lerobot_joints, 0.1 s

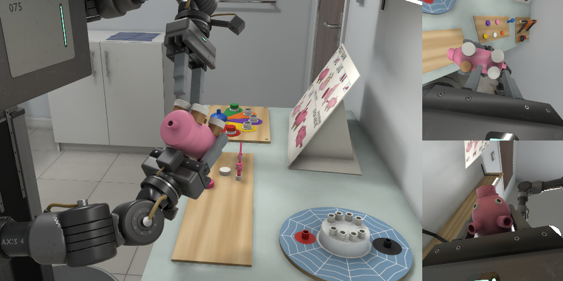R joints 26 22 -17 88 -44 38 36, 571 -103 999, 24 87 42, -97 26 0, 65. L joints 102 9 -86 94 -54 2 -8, 546 -121 1081, 20 -64 -74, -20 -77 61, 45. Torso joints 700. Camera 832 -777 1305, -32 86 -40, 94 35 1
{"right_j1.pos": 25.8, "right_j2.pos": 22.3, "right_j3.pos": -17.1, "right_j4.pos": 88.1, "right_j5.pos": -44.4, "right_j6.pos": 37.5, "right_j7.pos": 35.7, "right_grip.pos": 59, "left_j1.pos": 102.1, "left_j2.pos": 9.2, "left_j3.pos": -86.0, "left_j4.pos": 93.9, "left_j5.pos": -54.0, "left_j6.pos": 1.5, "left_j7.pos": -7.5, "left_grip.pos": 41, "t1.pos": 699.5}

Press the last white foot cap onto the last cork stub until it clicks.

{"right_j1.pos": 25.8, "right_j2.pos": 22.3, "right_j3.pos": -17.1, "right_j4.pos": 88.1, "right_j5.pos": -44.4, "right_j6.pos": 37.4, "right_j7.pos": 35.8, "right_grip.pos": 50, "left_j1.pos": 103.0, "left_j2.pos": 11.8, "left_j3.pos": -86.8, "left_j4.pos": 97.1, "left_j5.pos": -57.0, "left_j6.pos": 1.1, "left_j7.pos": -5.6, "left_grip.pos": 41, "t1.pos": 699.5}
